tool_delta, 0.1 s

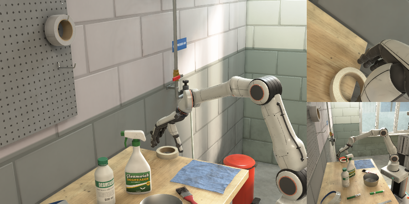R 38 749 1761, 1 100 -1, -84 1 55, 134, tips 21 -11 177, 30 144 178, 6 144 178, -18 145 173, -40 143 148. Camera 798, -1 28 96, 100 4 0

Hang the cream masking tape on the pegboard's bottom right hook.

R500500514500500500499t500500500i500500500m500500500r500500500l500500500
